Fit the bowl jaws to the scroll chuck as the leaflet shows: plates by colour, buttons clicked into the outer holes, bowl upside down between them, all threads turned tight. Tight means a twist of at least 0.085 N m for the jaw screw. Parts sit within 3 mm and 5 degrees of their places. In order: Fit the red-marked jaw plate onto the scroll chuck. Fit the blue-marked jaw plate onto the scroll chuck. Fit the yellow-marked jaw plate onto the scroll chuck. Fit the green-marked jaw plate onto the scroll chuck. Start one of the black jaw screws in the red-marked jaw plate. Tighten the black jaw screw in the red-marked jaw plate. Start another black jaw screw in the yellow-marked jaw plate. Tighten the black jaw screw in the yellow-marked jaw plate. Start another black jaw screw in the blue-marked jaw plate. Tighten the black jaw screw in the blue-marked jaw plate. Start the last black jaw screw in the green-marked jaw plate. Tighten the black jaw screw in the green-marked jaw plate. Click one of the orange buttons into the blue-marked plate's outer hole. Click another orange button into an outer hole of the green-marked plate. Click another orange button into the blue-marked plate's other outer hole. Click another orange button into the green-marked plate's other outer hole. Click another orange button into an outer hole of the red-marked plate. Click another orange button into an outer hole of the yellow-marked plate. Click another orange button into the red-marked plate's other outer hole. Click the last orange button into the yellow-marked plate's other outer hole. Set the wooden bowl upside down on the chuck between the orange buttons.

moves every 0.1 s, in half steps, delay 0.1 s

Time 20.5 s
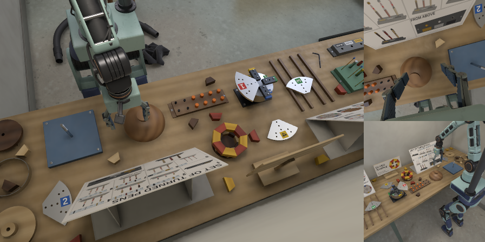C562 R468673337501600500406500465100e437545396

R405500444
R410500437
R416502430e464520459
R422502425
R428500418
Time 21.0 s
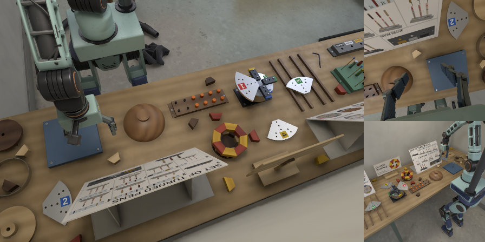C562 R443673322500600500406500465100e429548389

R435500415
R439500409
R442502405
R446506404
R448514409
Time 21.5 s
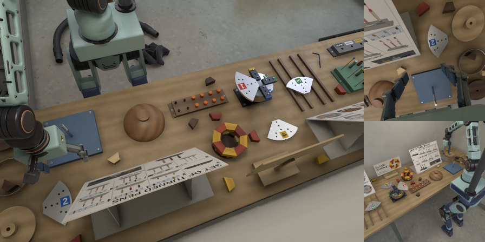C562 R426673298500600501406500465100e421559373

R451534415
R458556427
R473576449
R484580470
R494566487
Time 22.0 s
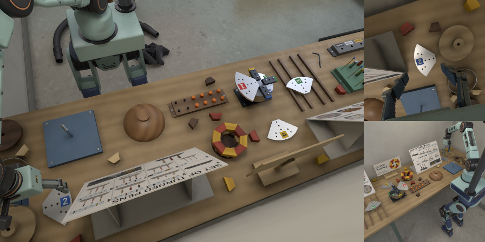C562 R414684277500600501406501466100e416579357

R498544496
R502522499
hold
hold
hold
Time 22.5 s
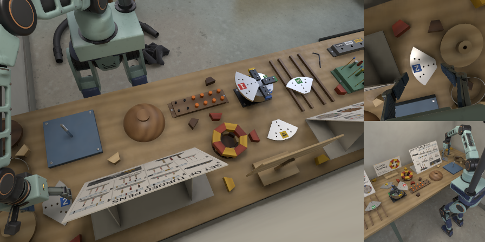C562 R413694275500600500406500465100e416585354

hold
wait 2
R502516499
R504532498
R504542498
R503540497
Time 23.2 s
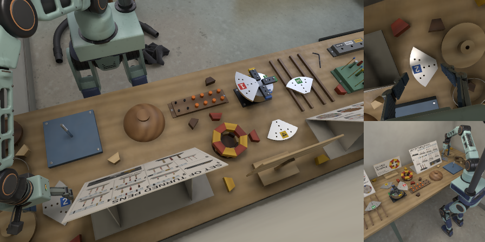C562 R414698275500600500406500465100e416587353

R502534499
R500524500
R500512500
R500504500
hold
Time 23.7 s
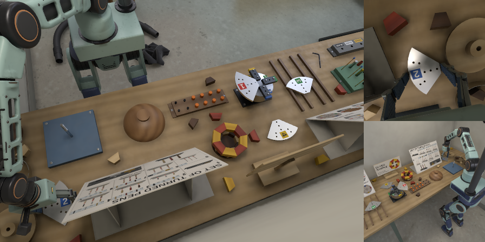C562 R414706275500600500406500465100e416591351

R500500500502500499475
hold
hold
hold
hold
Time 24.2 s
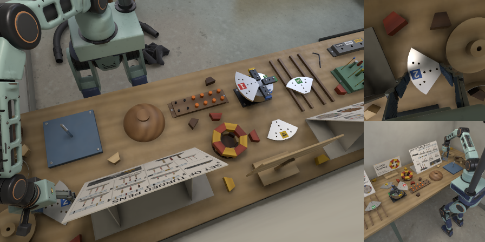C562 R414705275500600501406500465091e416591350

hold
R500500500
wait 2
R500472500
R500442500
R499410498
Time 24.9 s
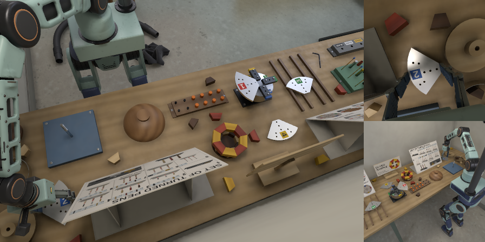C562 R414702275500600500406500465091e416590351

R500396500500502500500
R501388502
R503388507500502500500
R511396524500508500500
R519406542500514500500
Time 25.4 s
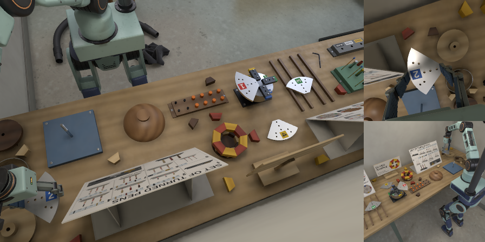C562 R415674276500600499406500467091e417577358

R529422564500522500500
R538446584502528499500
R544472592502530499500e519434571
R548486597503534501500
R558496595503536501500
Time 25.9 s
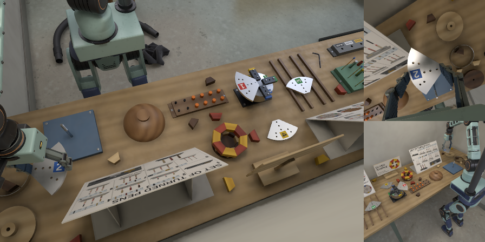C562 R424659296500600499400500491091e422557376

R568498583502536499500
R580500571504536498500
R589498561504536498500
R600500547502536499500
R604498536500534500500
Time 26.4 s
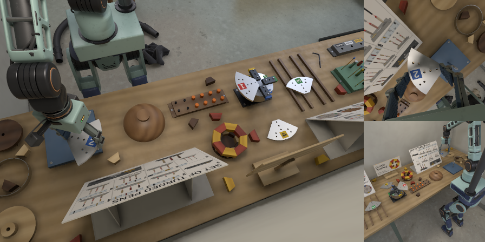C562 R444659316500600500403500525091e431547391

R606498531500534500500
R605498528500534500500
R607500529501534497500
R607500529501532497500
R607498529499534498500
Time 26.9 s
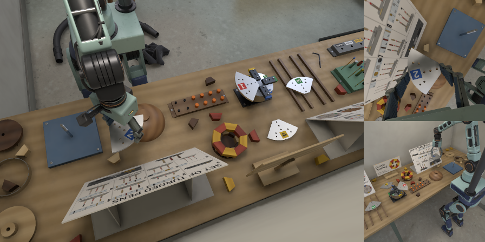C562 R473659325500600500416500554091e441546395

R605498529500534500500
R604500530500532500500
R607500529499534498500
R606498527499534498500
R605498528499534498500
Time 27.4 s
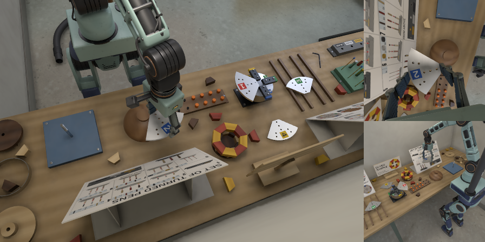C562 R502659333499600500437500578091e453548395

R605500529499534498500e547520492
R603504528499532498500e546524490
R588522524499528498500
R568540520499522498500
R538544511499512498500
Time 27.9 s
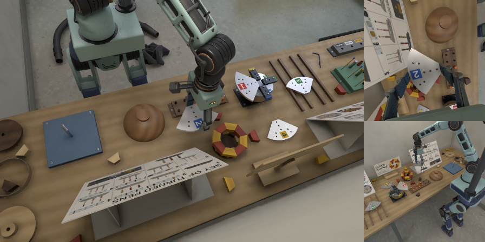C562 R526661340500600500460500592091e466554392

R514538502
R502520499
hold
R500498500500500500500
hold
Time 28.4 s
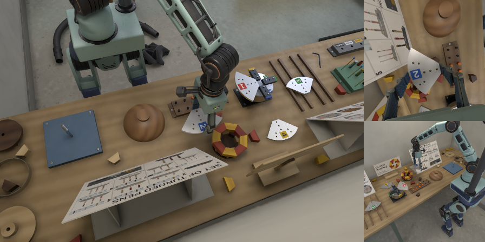C562 R531669341500600500465500594091e471558391

hold
B500502500
B499505500
B498509500
B498513500
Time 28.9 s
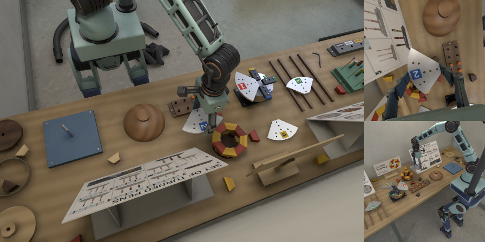C562 R532669342500600500465500594091e472558391

B498517500
B497521500
B496524500
B495527500
B495529500
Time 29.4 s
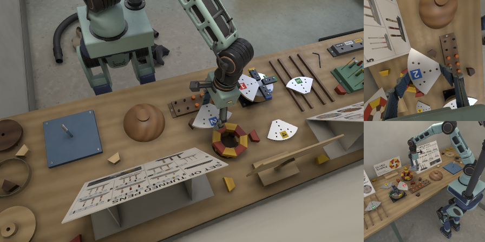C562 R542669347500600500465500594091e480558396

B495532500
B495534500
B495536500
B494537500
B494538500
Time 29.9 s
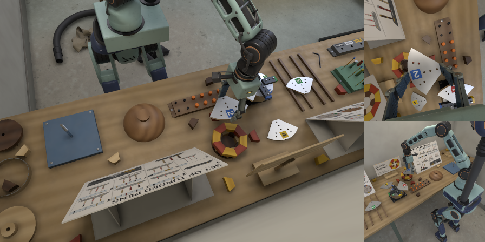C562 R558669356500600500465500594091e496558405

B494538500
B494538500
B494538500
B494538500
B494537500
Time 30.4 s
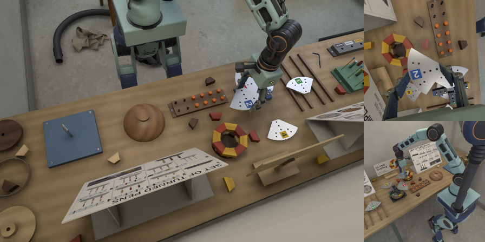C562 R576669366500600500465500594091e514558415

B494535500
B495534500
B495532500
B496529500
B496525500
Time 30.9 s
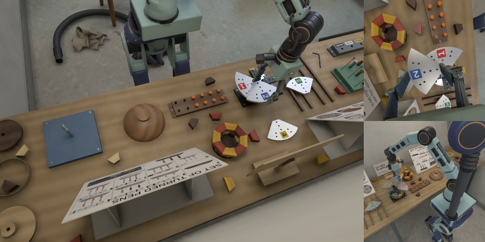C562 R591669375500600500465500594091e531558424

B496522500
B497520500
B498516500
B498512500
B498509500
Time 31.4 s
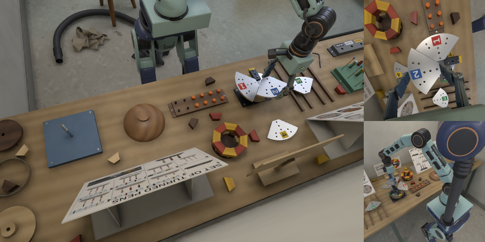C562 R602669381500600500465500594091e541558430

hold
B500502500
hold
hold
hold
